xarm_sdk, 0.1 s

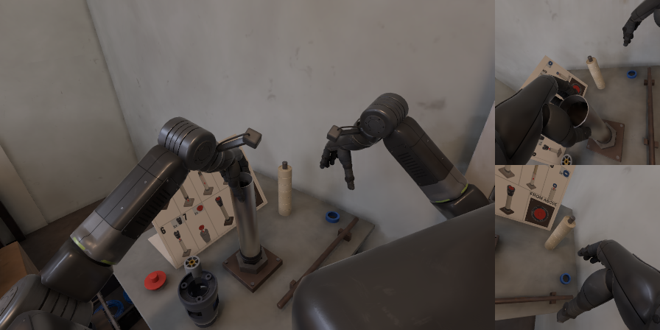R 502 -224 270, 0 0 -100, 100 0 0, 96, tips 15 -12 123, 21 106 124, 4 106 125, -13 107 122, -28 104 102. L 491 43 316, 0 -25 -97, -89 45 -11, 48, tips 14 -16 124, 21 -78 125, 3 -79 126, -13 -71 122, -27 -72 109. Base. Camera 4 177 665, 83 -25 -50, -33 -94 -7
right.set_servo_cartesian([502.3, -224.4, 270.2, -179.9, 0.0, 90.0])
right.set_gripper_position(850)
right.move_thumb(14.9, -12.0, 123.1)
right.move_index(21.1, 105.6, 124.2)
right.move_middle(3.9, 106.3, 125.3)
right.move_ring(-12.6, 106.7, 121.6)
right.move_little(-28.1, 104.3, 102.2)
left.set_servo_cartesian([491.4, 42.8, 316.0, -173.3, -12.9, -118.5])
left.set_gripper_position(424)
left.move_thumb(14.5, -15.6, 124.5)
left.move_index(20.9, -77.6, 125.4)
left.move_middle(3.5, -79.4, 125.7)
left.move_ring(-13.0, -71.0, 121.8)
left.move_little(-27.5, -72.2, 109.5)
base.move(0.0, 0.0, 0.0)

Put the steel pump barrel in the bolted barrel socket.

right.set_servo_cartesian([502.2, -224.6, 270.1, -179.9, 0.0, 90.0])
left.set_servo_cartesian([494.0, 42.0, 317.3, -173.8, -13.0, -118.3])
left.set_gripper_position(290)
left.move_thumb(16.7, -59.8, 108.5)
left.move_index(20.0, -51.3, 118.4)
left.move_middle(4.6, -61.9, 121.3)
left.move_ring(-11.9, -66.0, 121.0)
left.move_little(-27.4, -72.1, 109.4)
